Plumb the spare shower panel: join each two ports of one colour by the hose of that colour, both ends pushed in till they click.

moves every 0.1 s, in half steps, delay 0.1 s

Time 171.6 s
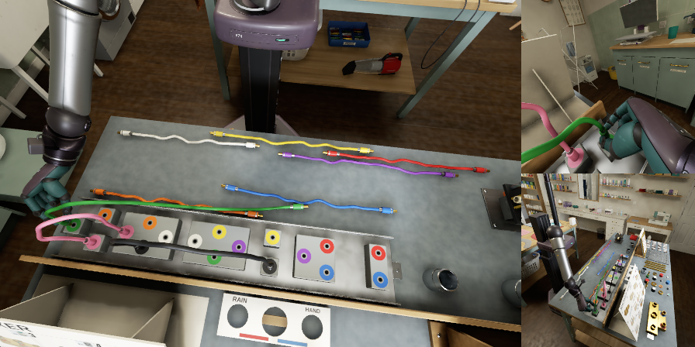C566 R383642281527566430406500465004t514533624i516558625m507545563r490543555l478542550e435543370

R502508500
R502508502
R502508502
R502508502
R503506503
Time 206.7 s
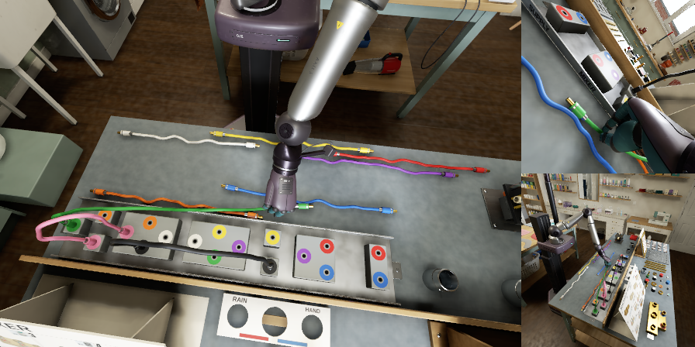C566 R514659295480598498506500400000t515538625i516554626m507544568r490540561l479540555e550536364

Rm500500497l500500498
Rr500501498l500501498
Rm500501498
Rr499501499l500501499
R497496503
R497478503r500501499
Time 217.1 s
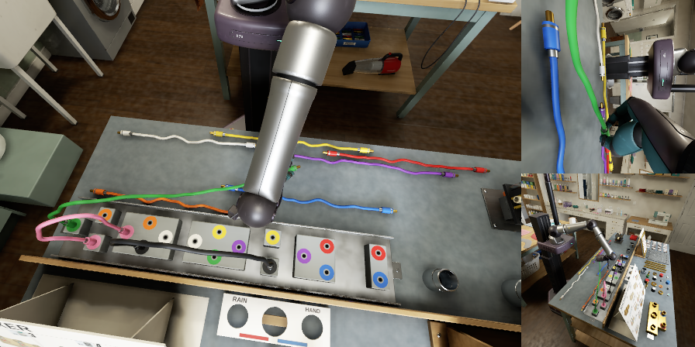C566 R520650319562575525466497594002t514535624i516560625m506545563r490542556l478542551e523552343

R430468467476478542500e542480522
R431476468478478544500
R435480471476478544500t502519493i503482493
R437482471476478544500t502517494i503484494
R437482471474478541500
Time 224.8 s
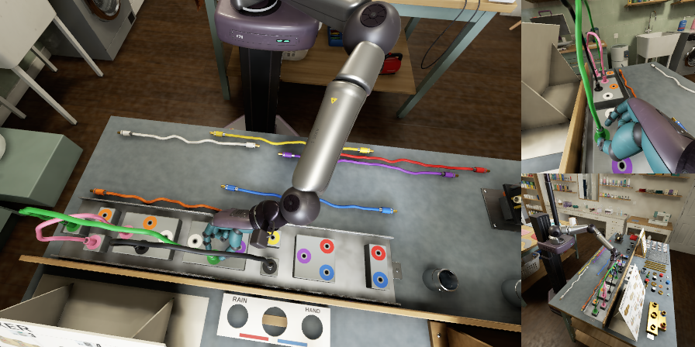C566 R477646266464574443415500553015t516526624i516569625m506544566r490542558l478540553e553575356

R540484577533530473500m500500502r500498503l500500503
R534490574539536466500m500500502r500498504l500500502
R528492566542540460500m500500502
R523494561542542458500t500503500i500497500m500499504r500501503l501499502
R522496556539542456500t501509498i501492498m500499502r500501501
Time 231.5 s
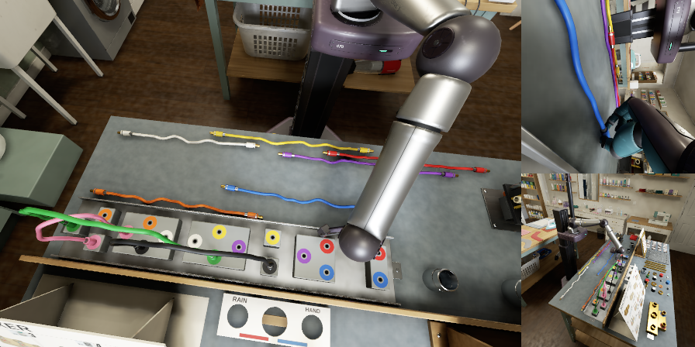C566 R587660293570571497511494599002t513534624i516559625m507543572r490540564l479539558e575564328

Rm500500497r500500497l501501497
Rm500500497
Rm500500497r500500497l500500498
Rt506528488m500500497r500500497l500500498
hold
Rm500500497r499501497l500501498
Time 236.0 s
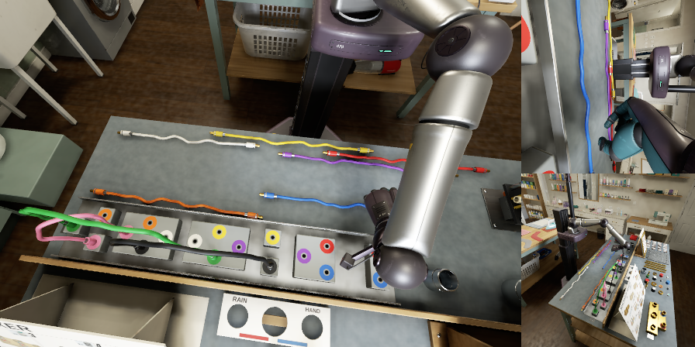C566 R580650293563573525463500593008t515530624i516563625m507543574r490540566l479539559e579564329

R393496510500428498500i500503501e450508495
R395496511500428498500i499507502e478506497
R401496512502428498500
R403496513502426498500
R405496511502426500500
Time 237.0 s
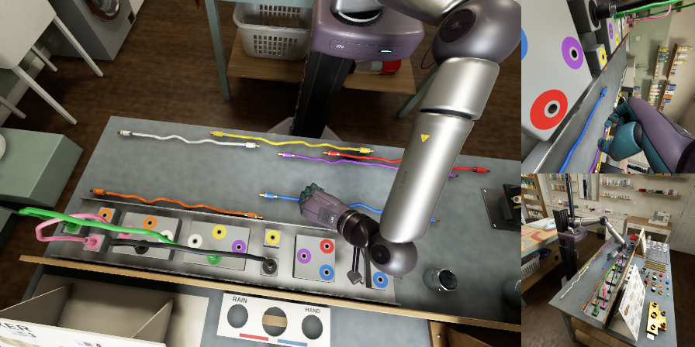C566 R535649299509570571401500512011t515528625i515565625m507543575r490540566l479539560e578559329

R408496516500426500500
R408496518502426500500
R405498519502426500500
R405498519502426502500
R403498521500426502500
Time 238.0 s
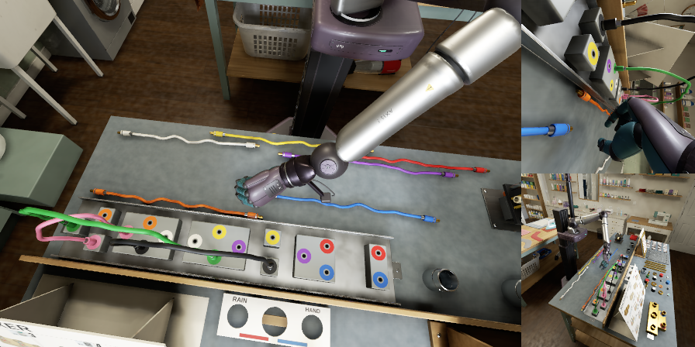C566 R489648305440568543442500419011t515528625i515565625m507543575r490540566l479539560e592549335

R413496523500450498500e544726506
R403492521500446500500e485716505
R389492520498444502500e428686500
R396494517497454503500e406638497
R416496516497468503500e415586497
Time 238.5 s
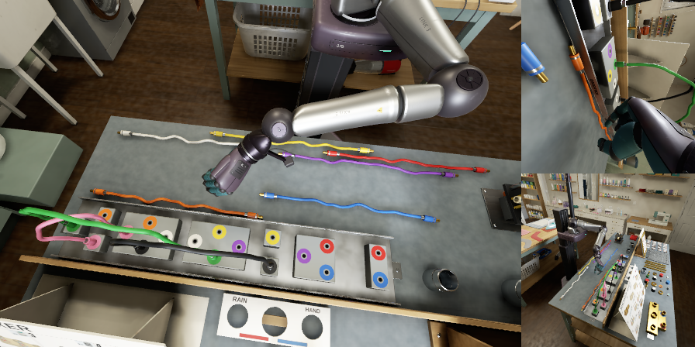C566 R467647309428568518477501403011t515528625i515565625m507543575r490540566l479539560e596591335

R451498509e445542498
R476498507e471518500
hold
R499500504500498500500
hold
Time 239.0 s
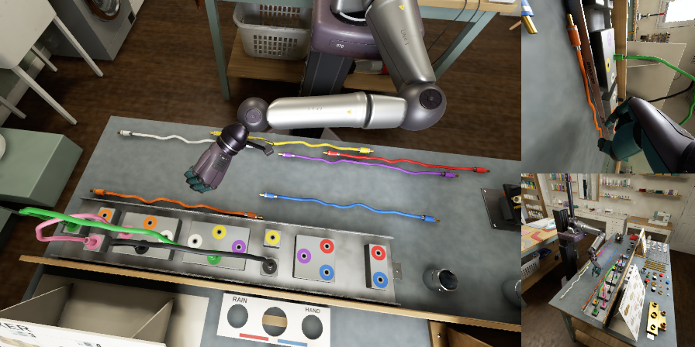C566 R459647310426567510487500401011t515528625i515565625m507543575r490540566l479539560e585602334

hold
hold
B500506500
B500519500
B500533500
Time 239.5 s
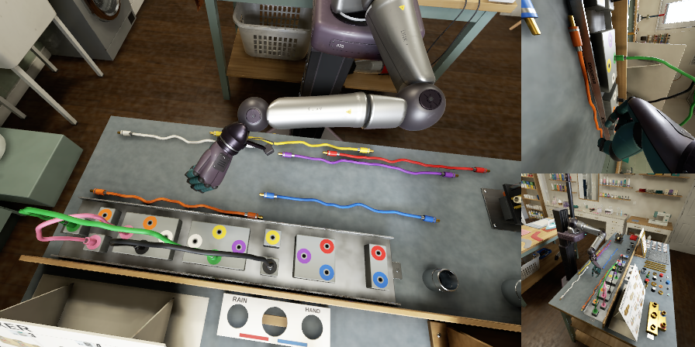C566 R460647310426567509488500401011t515528625i515565625m507543575r490540566l479539560e586602334

B500546500
B500555499
B500560499
B500560500
B499557500
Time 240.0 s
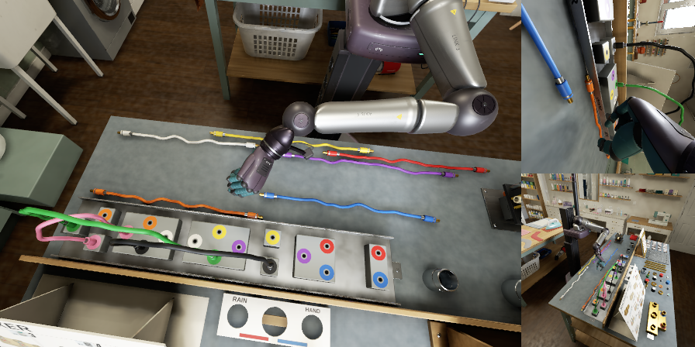C566 R487647307426567509488500401011t515528625i515565625m507543575r490540566l479539560e610602331

B499550499
B500541499
B500529500
B500515500
hold
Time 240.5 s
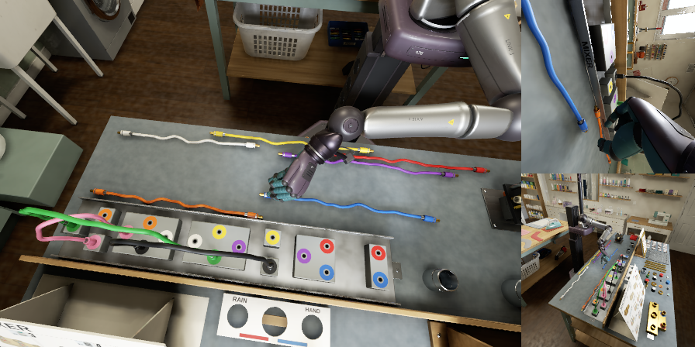C566 R510647304426567509487500401011t515528625i515565625m507543575r490540566l479539560e635602328

hold
hold
hold
hold
hold
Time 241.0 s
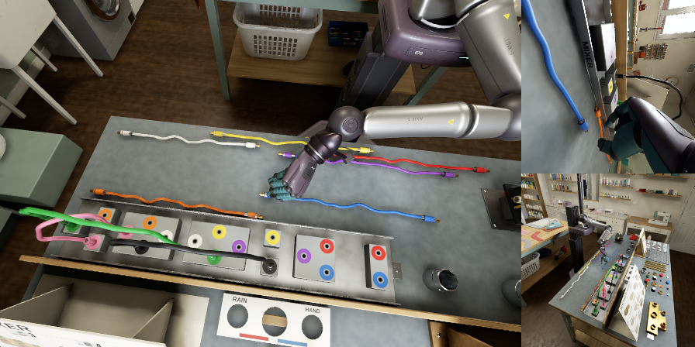C566 R510647304426567509487500401011t515528625i515565625m507543575r490540566l479539560e636602328

hold
R500502502
R500516500496500501500
R502534498492498500500
R502552498489498502500e501536515
R502558500489498502500e499530512
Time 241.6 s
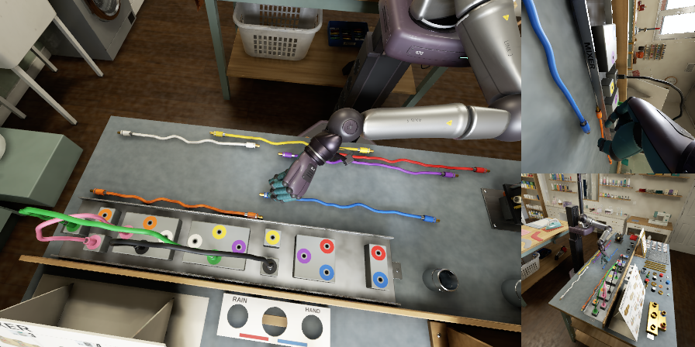C566 R510649304426567508488498401011t515528625i515565625m507543575r490540566l479539560e636604329

R502552500e497516505
R502540502e496506501
R500524502e496500499
R500510502
hold
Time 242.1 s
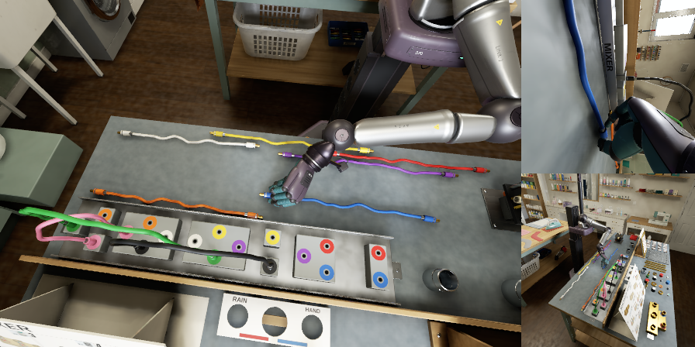C566 R510660304425567504489493401011t515528625i515565625m507543575r490540566l479539560e636608331

hold
Rt500506500i500495500
hold
Rt501506500
Rt501505500i501495500
Rt501505499i501495499r500500499l500500499
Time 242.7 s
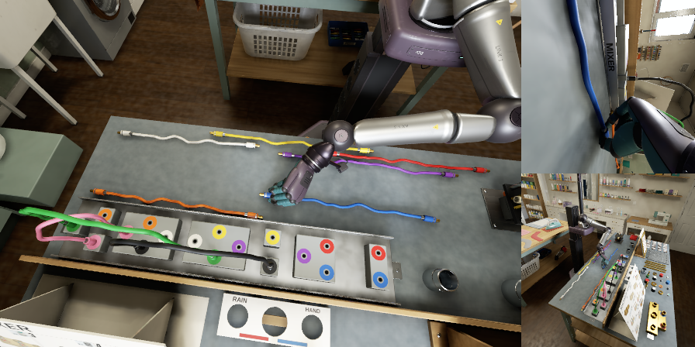C566 R510660303426567504488494401005t514532625i515562626m507543574r490540566l479539560e636608331

Rt502512496i502487496m500500497r500500497l500500497
Rt502514495i502486495l501500497
Rm500500497r500500497
Rt502515495i503485495m500500497r500500497l501501497
Rm500500497r500500497
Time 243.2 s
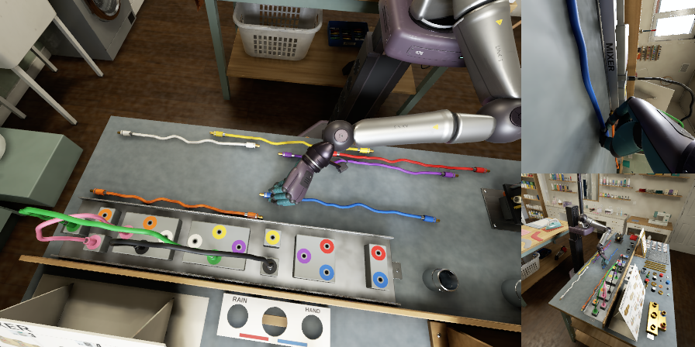C566 R510660303425567504488493401002t515534624i516560625m507543571r490540563l479539557e636608331

Rm500500497r500500497
Rm500500497r500500497l500500498
hold
Rm500500497r500501497l500500498
hold
Rm500500497l500501498
R500494502498500500500t503516495i502483494r499501499
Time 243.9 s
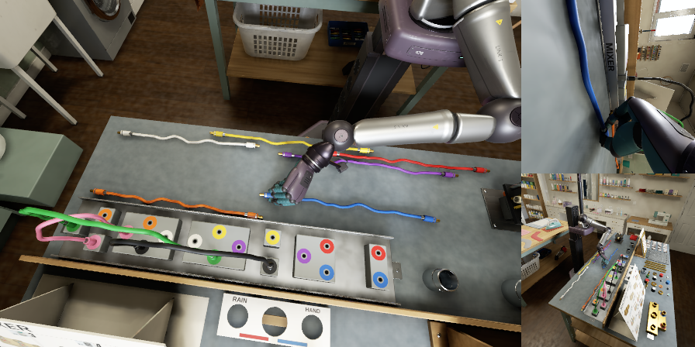C566 R510660303425567504488493401002t515535624i517560626m507544565r490541557l479540552e636608331

R502474502497500495500t503517494i502482493m500501498
R506448501492498488500r499501499l500501499
R521428497485494474500t502518494m500501499r500501499e487420468
R541426493480492463500r500502499e483404467
R556440488475492455500e484402472
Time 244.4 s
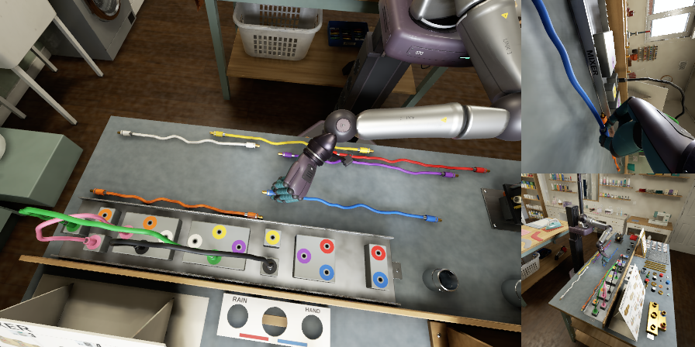C566 R513652303432573499490489401002t515534624i516559625m507545563r490542556l478542551e634601327

R565458484474494453500t503522492i504479491
R568472483472496451500t503525490i504476489
R568478483472498451500t504529488i505472487
R565480484474500451500t504532485i503469484e483430492
R561482483475504449500t507535483i504466481e483436494
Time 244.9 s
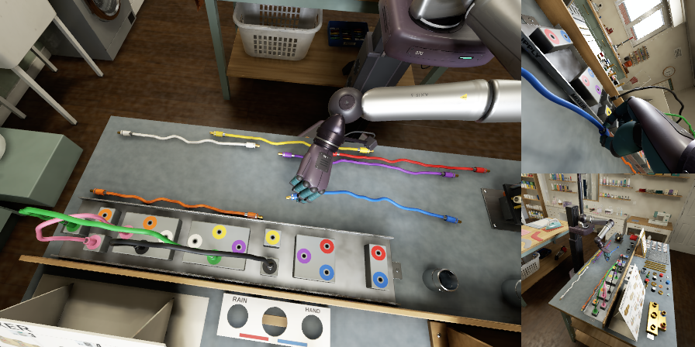C566 R528644298462590480486474405002t513535624i517559625m507545563r490543556l478542551e631581323

R559484485477508450500t508534484i506468483
R557486484479510448500t507526489i505475489m500501499r500500499
R559486485481512448500t506518494i503483494
R557486482481514448500e489442504
R553486475483516449500t504518494e488446506
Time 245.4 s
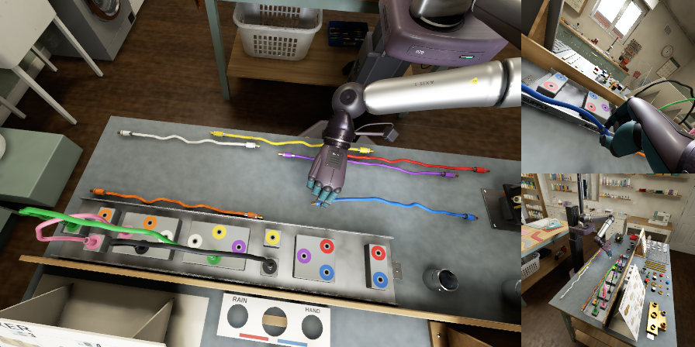C566 R543641294495594466469467411003t515535624i516559626m507546562r490543555l478542551e628567322

R547488466485516449500e484450507
R530490451487516448500e474454504
R511494441489518448500
R490496434489518448500
R475498431491520449500t505520492i502481492m500499501
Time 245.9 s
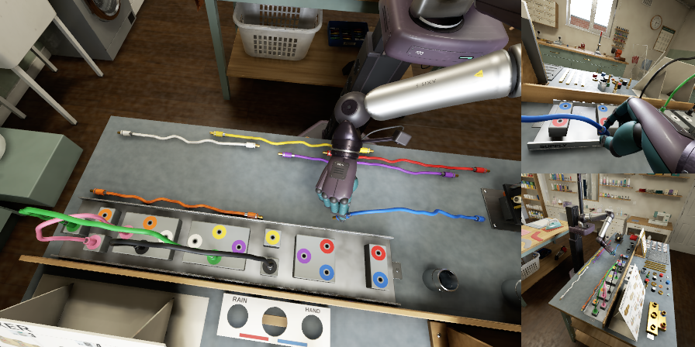C566 R551639284525586456446475420003t514534625i517559626m507546562r490543555l478542550e624556323

R466500426492520447500t506524490i503478490r500500501e428490502
R461500419495520450500t506528489i503474488e430502502
R457502410496518454500t507531486i506472486e434514501
R456504406496516462500t507534484i507469484
R463508418498510475500t508537481i508466481
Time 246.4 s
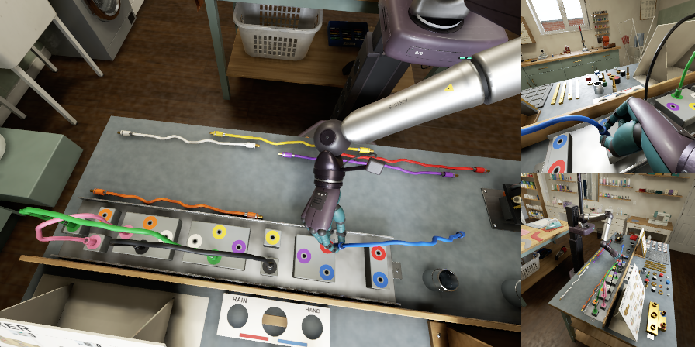C566 R545639265548570447430495429002t514534624i516558625m507545563r490543556l478542551e609554323

R473512438i507466481
R486510464
hold
hold
Rt507534483i506469483r500500499
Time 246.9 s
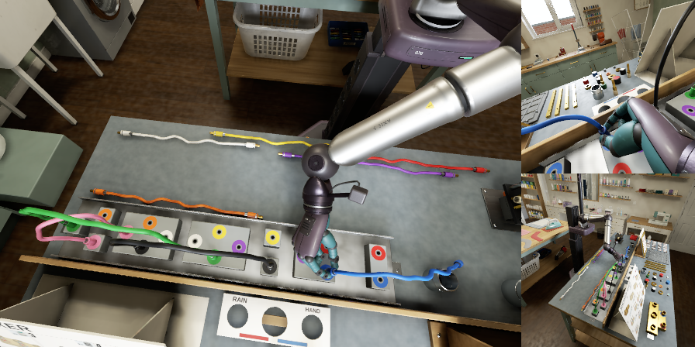C566 R540641254552565445427500431001t515535624i516558625m507545563r490543556l478542551e601559324

Rt506526489i504476489m500501499r500501499
Rt505518493i502483493
Rt505518494i502484494
Rt505518494
hold
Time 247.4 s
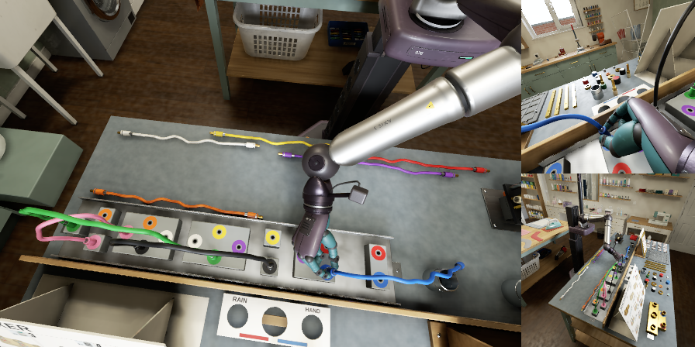C566 R540641254552566445427500432003t515534624i516559625m507546562r490544555l478542551e601559323

hold
hold
hold
R502502500
R502506498
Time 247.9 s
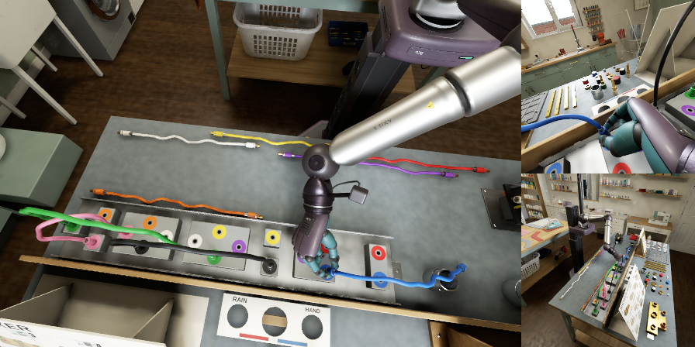C566 R540641254552566445427500432003t515534625i516559625m507546562r490544555l478542551e601559323

R505510497
R505510497
R504508499
R502508500
R502508502
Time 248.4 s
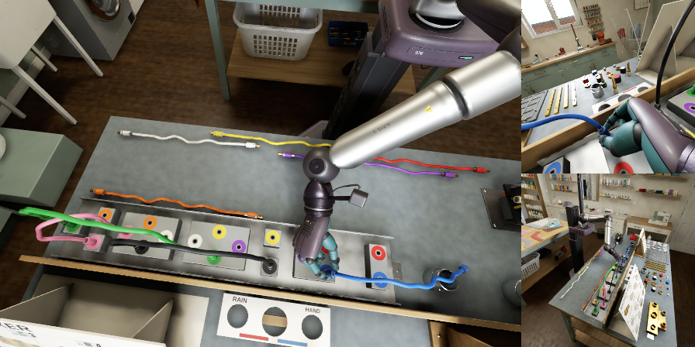C566 R541643254552566445427500432003t515534625i516559625m507546562r490544555l478542551e601560323

R500510502
R500508502
R500506502
hold
R502504502t503520493i503482493m500499501
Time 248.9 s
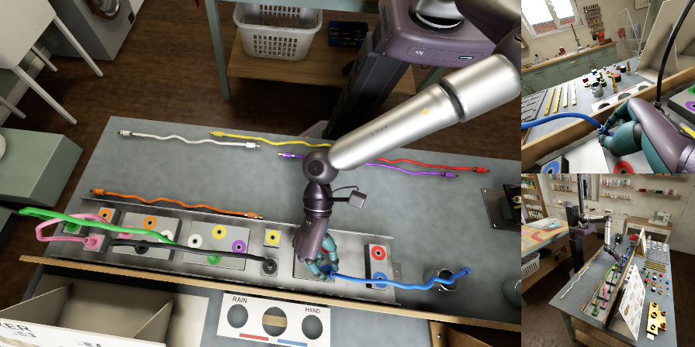C566 R541645254552565445427500432003t516534625i516559625m507546562r490544555l478542551e600561323

Rt503524491i504478491
Rt504528488i505475488
Rt504531486i506472486
Rt504534483i506468483
R499500504t505537481i507466481
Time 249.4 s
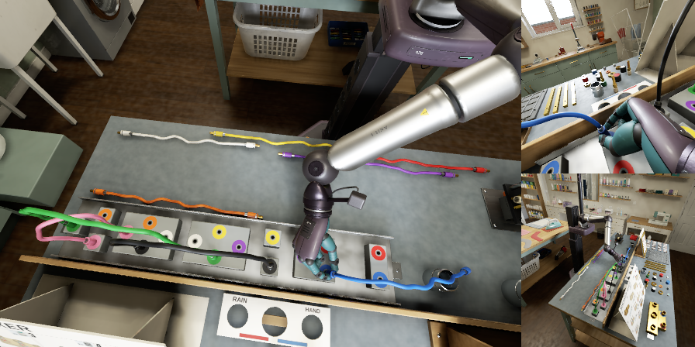C566 R541645253552565445427500432002t516535624i516558625m507545563r490544555l478542551e600561323

R496504507
R493508513
R495512513
R495516511
hold
